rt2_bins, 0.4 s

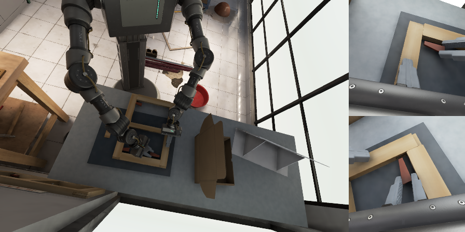R 747 -136 882, 44 47 -76, 73 -68 1, 20. L 735 -25 892, 60 -32 -73, -47 -88 0, 0. Base. Camera 872 -252 1803, -29 33 -90, 36 91 21

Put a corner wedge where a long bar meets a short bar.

0 129 129 127 127 125 128 255 128 128 128 128 128 128 255 128 128 128
